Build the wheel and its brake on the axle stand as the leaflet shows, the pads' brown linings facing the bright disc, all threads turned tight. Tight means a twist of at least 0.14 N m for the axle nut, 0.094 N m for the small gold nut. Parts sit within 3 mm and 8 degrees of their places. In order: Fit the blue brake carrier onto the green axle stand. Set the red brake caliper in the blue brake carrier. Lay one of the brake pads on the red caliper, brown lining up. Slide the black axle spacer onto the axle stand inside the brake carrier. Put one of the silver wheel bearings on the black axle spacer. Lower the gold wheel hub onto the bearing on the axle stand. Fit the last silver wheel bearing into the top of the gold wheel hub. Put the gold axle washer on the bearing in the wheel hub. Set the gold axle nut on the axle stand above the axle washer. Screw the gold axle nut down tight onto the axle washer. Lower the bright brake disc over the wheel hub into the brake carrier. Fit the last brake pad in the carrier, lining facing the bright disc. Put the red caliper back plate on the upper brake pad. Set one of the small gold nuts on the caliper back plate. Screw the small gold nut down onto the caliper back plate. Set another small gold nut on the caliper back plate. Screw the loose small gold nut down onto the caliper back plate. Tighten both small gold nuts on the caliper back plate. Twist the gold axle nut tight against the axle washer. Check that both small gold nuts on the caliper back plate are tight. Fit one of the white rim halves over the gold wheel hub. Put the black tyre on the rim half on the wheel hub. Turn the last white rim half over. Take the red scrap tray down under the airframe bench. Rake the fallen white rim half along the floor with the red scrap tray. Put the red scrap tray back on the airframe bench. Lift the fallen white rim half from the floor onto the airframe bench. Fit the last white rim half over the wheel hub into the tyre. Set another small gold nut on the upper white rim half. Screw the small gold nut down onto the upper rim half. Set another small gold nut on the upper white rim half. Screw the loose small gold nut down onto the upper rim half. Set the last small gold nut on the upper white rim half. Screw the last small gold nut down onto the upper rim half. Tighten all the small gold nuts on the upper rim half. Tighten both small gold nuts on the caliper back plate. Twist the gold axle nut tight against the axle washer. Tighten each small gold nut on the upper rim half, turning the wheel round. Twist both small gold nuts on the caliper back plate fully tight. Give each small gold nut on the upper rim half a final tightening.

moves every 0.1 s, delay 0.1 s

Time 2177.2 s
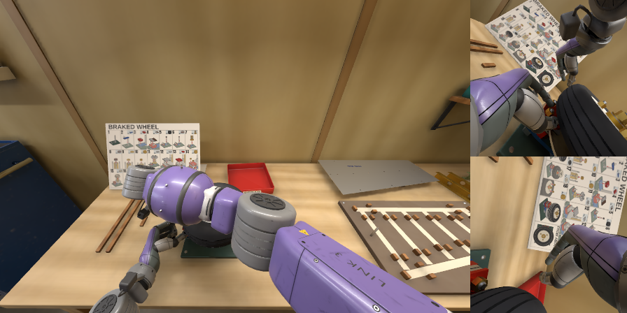C535 R461598356566564540437519576008t515531624i515563626m507543574r490541566e513556288 L463608322575518564565499424012t515472624i519435625m507456571r490459563e410593207 E500534

L501500499500493500500t500501500i498499500
L500500499500495500500r500500501
L500500500i499500500
hold
hold
